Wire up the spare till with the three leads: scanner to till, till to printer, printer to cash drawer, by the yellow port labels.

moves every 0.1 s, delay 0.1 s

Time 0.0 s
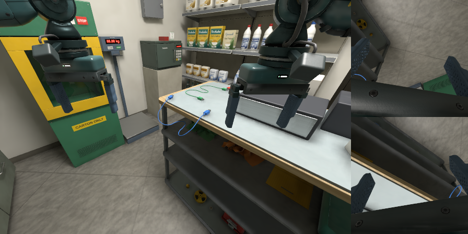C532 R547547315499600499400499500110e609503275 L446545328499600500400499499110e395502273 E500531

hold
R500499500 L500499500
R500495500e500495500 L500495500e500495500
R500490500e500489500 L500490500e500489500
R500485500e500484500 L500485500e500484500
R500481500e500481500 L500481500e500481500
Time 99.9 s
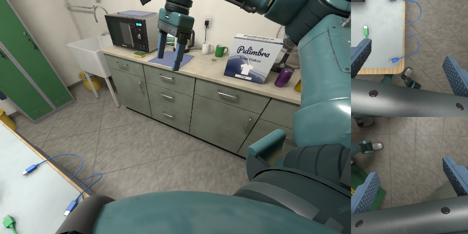C546 R494548355477597487450499586092e572514331 L394548300481597517564500577105e380509220 E471545

B507491502
B505493502
B504495501
hold
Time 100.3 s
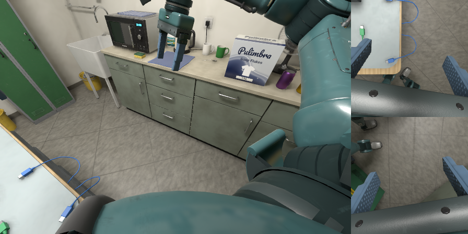C546 R494548355477597487450499586092e572514332 L394548300481597517564500577105e380509220 E471545

hold
hold
hold
hold
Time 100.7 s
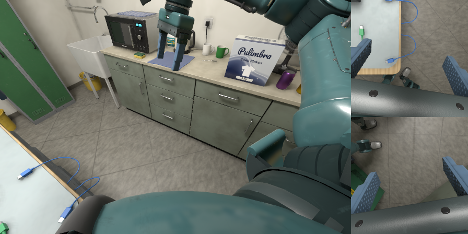C546 R494548355477597487450499586092e572514332 L394548300481597517564500577105e380509220 E471545

hold
E506500
E526500
E557500
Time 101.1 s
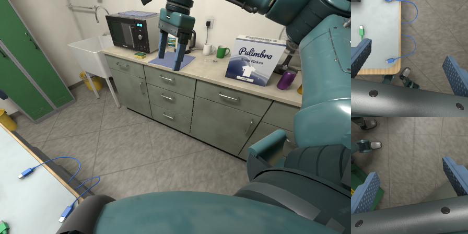C546 R501548355477597489454499589092e578514328 L398548306481597518568500573105e380509227 E474545

E591500
E620500
E637500
E642500
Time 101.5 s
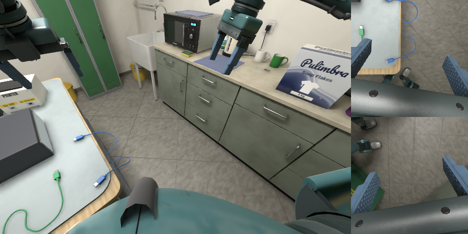C546 R552548345474597499494499600092e611514289 L438548341490597524592500539105e389509277 E498545

E632500
E609500
E575500
hold
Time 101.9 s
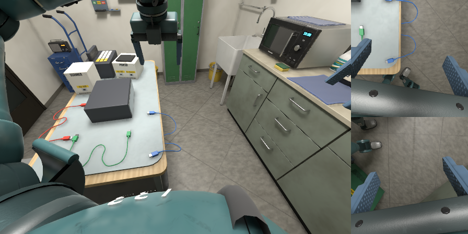C546 R601548307477597512543499590092e626514229 L499548358503597526599500490105e425509325 E526545

hold
hold
hold
hold
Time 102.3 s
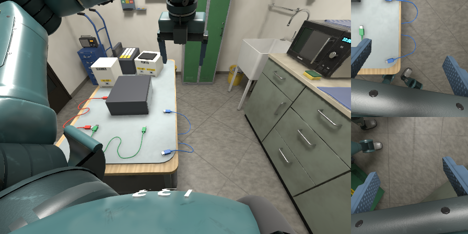C546 R605548301478597513548499587092e626514222 L507548358504597525599500484105e431509329 E530545

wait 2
B503498500
B512492500
B522486500
B524484500
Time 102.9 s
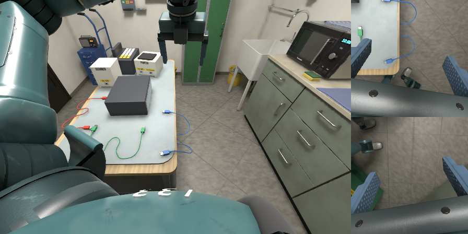C546 R606548301478597513548499587092e624514221 L507548358505597525599499484105e430509329 E530545

B516490500
hold
hold
hold
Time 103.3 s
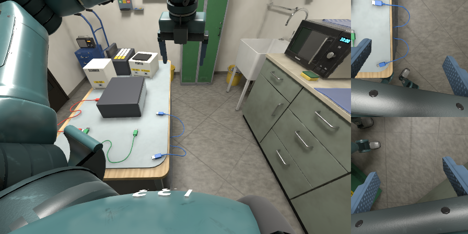C545 R606548301478597513548499587092e627514222 L507548358505597525599499484105e432509330 E530545

hold
hold
hold
hold
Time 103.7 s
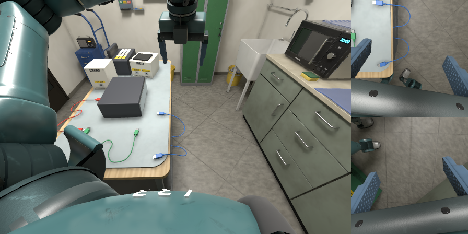C546 R606548301478597513548499587092e626514222 L507548358505597525599500484105e432509329 E530545

hold
hold
R499495500 L500495500
R497490500 L499491501500499500500
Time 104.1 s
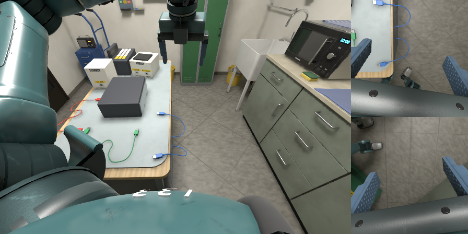C546 R605547301477597513549499587092e626514222 L507547358505597525599500484105e431509329 E530545

R489490502500498501500 L498493503501494500500
R480496504500497502500 L496500507502489500500
R469509506500495502500 L493514512503482500500
R460520508501494502486 L491527515503476500487
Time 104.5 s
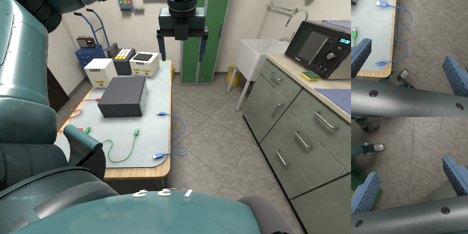C546 R595548303475596512544500590092e625513225 L505550362499596529600500504105e432509329 E530545

R455527509501494502500 L489537517503473501500
R454530509501494503475e497504515 L489540518503472501476
R453531509501493503500 L489541518504471501500
R453530509502493503480 L489541517504471502481
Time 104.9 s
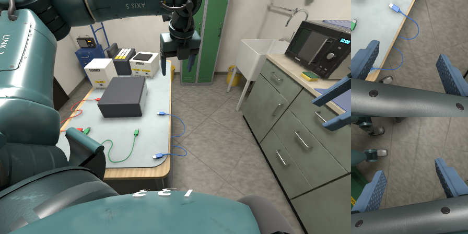C546 R578558306471595511536500593065e623515231 L500564368487594531592500539078e434513332 E530545

R454530509501494503500 L489541516503472502500e514510507
R455530509501494503500 L489541516503472502482
R454530509501493503500 L489541516503471503500
R453530509501493504500 L489541516503471503500
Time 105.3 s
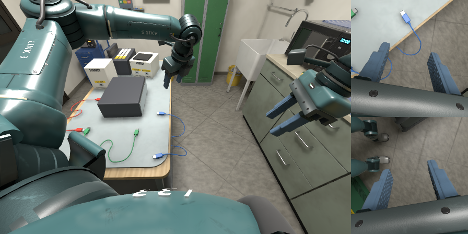C546 R558571309466594509527500596052e620519243 L496582375471592526568501574052e441519335 E530545

R454530509501493504500e485510530 L489540515502472503500
R454530509501493503500 L489540514502472503500
R454530509501494503500 L489541514502472504500
R455530509501494503500 L490541514501472504500
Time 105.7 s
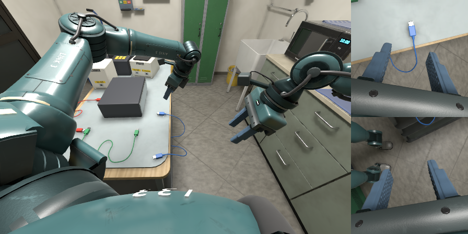C546 R538584313461592506517500599052e612525256 L491599381457589514532500595052e450528339 E530545

R454530509501494503500 L491540513501473504500
R454530509501493503500 L491538512501476503500
R454530508501493503500 L493533509500483502500
R453530508500493503500 L496528506500488502500
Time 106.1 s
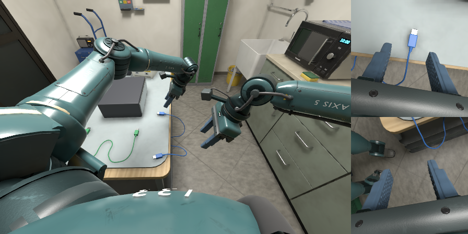C546 R516599317456590503506500600052e600534268 L487617386450587497496501600052e461541340 E530545

R454530509500494503500e465520524 L499518503
R455530509501494503500 L500510501
R456529508501494503500 L500503501
R459529507500494503500
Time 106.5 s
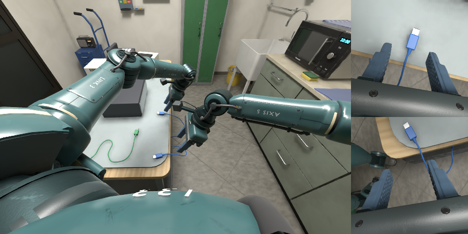C546 R499609320452588499498500600052e584543278 L487620386450586496493500600052e464545339 E530545

R469527506500496502500 L500500500
R479524504501497502500
R490517502
R497510501
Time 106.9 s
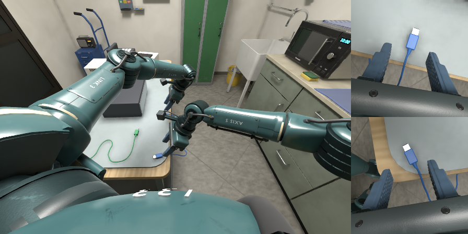C546 R489620321450586497493500600052e575552280 L487620386450586497493500600052e464545339 E530545

R500505500
hold
R501500500
hold
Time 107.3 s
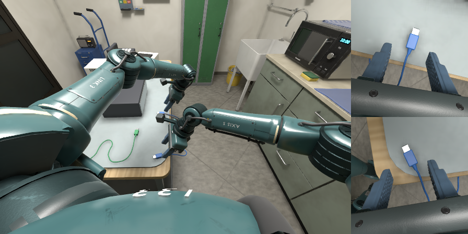C546 R489621321450586497493500600052e575552280 L487620386450586497493500600052e464544339 E530545

hold
hold
R498502500499498501480 L498502501500500501480
R495504500499495502500 L496505501500502502500
R491508500499490504500 L492510501500504504500
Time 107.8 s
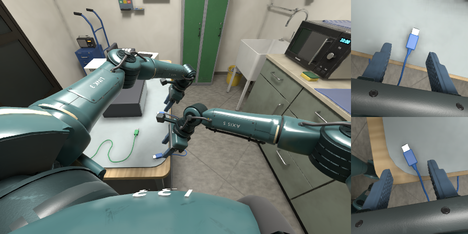C546 R489621321449586495491500600044e574554280 L486621387449586497494500600046e464545339 E530545

R488511500499487506500 L488513502500505506500
R487514500498487507500 L488516502500506507500
R489516500499488506500 L490517502501505506500
R494515500499493503500 L494516502501503503500
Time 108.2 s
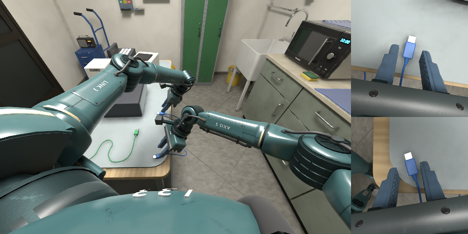C546 R484626321444581484474501596032e566563280 L482627387442581501502500600032e466549339 E530545

R497513500500497501500 L496513501500502502500
R499509499 L499510500
R500506500 L500506500500500500500
R501503500500500500500 L500503500
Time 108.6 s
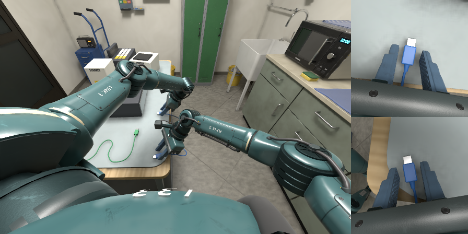C546 R483631321443580481469500595032e563566279 L480632387440580502504500600032e467552338 E530545

hold
hold
R500500500500500500485 L500500500500500500485
hold
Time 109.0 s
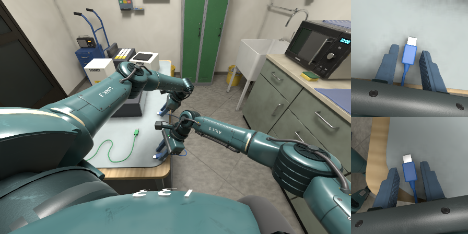C546 R483631321443580481469500595032e563566279 L480632387440580502504500600032e467552338 E530545

hold
hold
hold
hold
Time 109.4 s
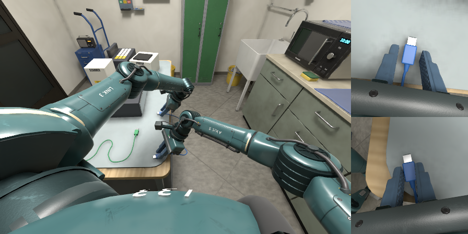C546 R483631321443580481469500595018e563566279 L480632387440580502504500600029e467552338 E530545

hold
hold
hold
R500502500501500497500 L500502500500500497500
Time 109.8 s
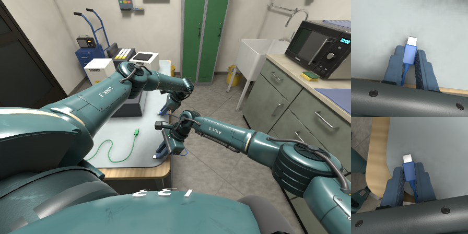C546 R483631321443580481469500595018e563566279 L480632387440580502504500600018e467552338 E530545

R500505501502500494500 L500505500500500493500
R500507501503500492500 L500507500500500491500
R500508501502500492500 L500508500499500492500
R500505500501500495500 L500506500499500495500
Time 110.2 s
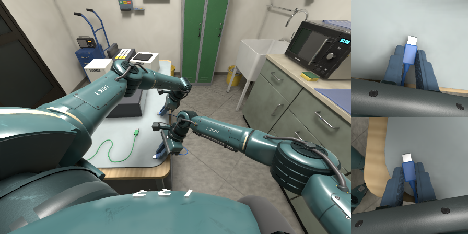C546 R483633321450585484469500595018e561564280 L480634388448585502504499600018e462551339 E530545

R500503500
hold
R500502500500500500491 L500504500500500500491
R500502500500500500491 L500504500500500500491
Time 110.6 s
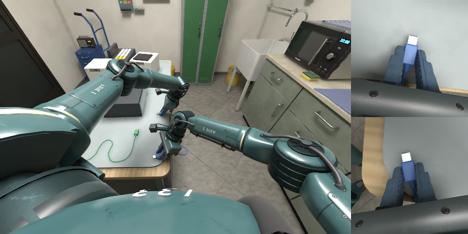C546 R483634321452587484469500595017e560563281 L480634388450587502503500600017e461551339 E530545

R500502500500500500491 L500504500500500500491
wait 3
R500503500500500500509
R500505500
hold
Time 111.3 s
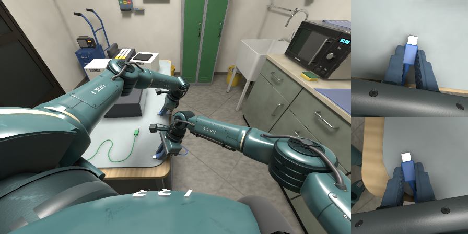C545 R483634321452587485469500595017e560563281 L480634388450586502503500600017e461551339 E530545

hold
hold
R500506500500499499490
hold
hold
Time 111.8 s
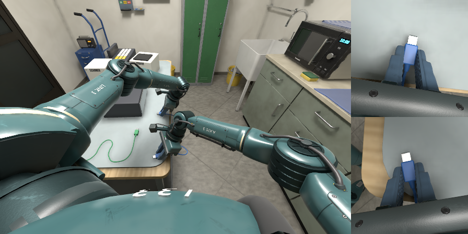C545 R483634322453587484469500595017e560563281 L480634388450586502503500600017e461551339 E530545

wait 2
R500499500 L500498501
R500491500 L500490500
R500474500 L500474500
R500458499 L500460499
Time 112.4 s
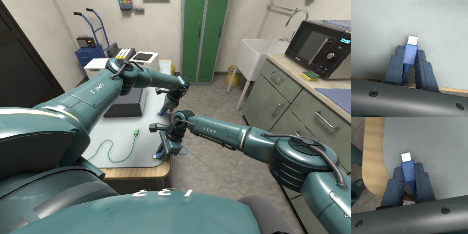C546 R483631321453587484468500595017e562560281 L480631387450587502504500600017e459547339 E530545

R500450499 L500452500e488469502
R499447500 L500448500e490467500
R499444500 L500446500
R500444499 L499446499
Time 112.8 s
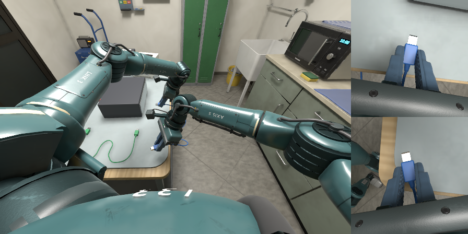C546 R483610321453587485468500595017e566548283 L480611387450587502503500600017e454535340 E530545

R500444499 L500446500
R500446499499501500500 L500446500500501500500
R504449499499502500500 L501449499500503500500
R511452498500503500500e511470496 L502452497500505500500
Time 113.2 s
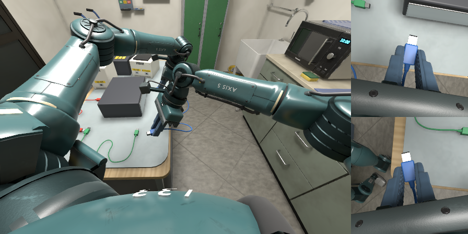C546 R483587321453587485470500595017e568536283 L480588388450587503504500600017e450524338 E530545

R523461496500507499500 L504461495500511499500
R535469495500511498500 L507469493500517498500
R544476493500514497500 L510476491499523498500
R550479492500516497500 L512480489499527498500
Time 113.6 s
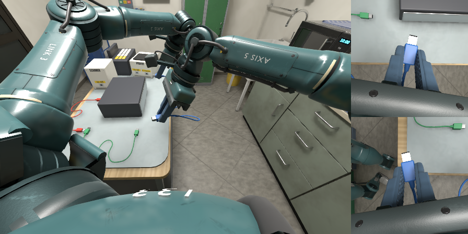C546 R497570319454588492484500599017e581525277 L483571385455588514528500596017e445516335 E530545

R551481492500516497500 L512483489499529498500
R550480492500516497500 L513484488499529498500
R551479492500516496500 L513483488498529497500
R552480492500516496500 L513483487498529498500e484492493
